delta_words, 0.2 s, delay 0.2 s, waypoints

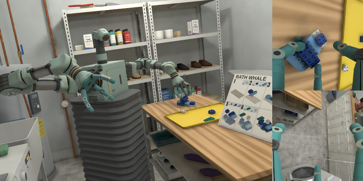R -156 195 964, 69 62 -37, -18 -34 -92, 142, tips 0 -82 147, 71 41 147, -71 41 147. L 315 420 1741, 37 88 -31, 67 -48 -56, 67, tips 0 46 147, 35 -19 146, -34 -19 146. Base. Camera 501, -3 19 98, 99 13 0

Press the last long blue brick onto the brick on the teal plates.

R left 1 tipaway 0 L left 2 down 6 tipaway 0 close 15t500500500i490501498m510501498 B499501499
